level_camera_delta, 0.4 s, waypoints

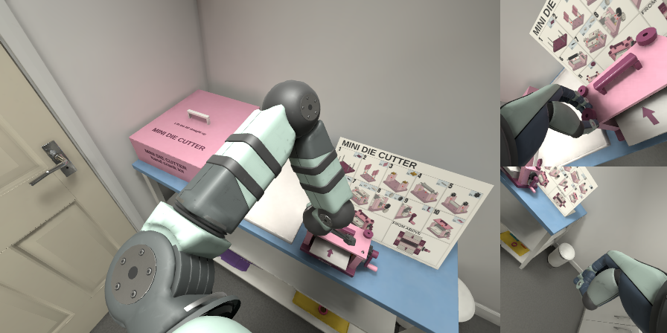R 514 513 -217, 0 100 0, 55 1 83, 0, tips 18 37 68, 15 38 104, 5 37 62, -9 34 56. L 195 632 365, 0 100 0, -31 0 -95, 19, tips 13 -21 105, 20 -52 105, 5 -54 105, -9 -36 47. Base. Head 54 46. Camera 756, 0 72 70, 100 0 0

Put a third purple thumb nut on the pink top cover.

R500500501500500500500t501500500i499501500m500500500r500500500 L499501499500540500486t500486496i499507498m501504498r500500500 B500500500 E500500
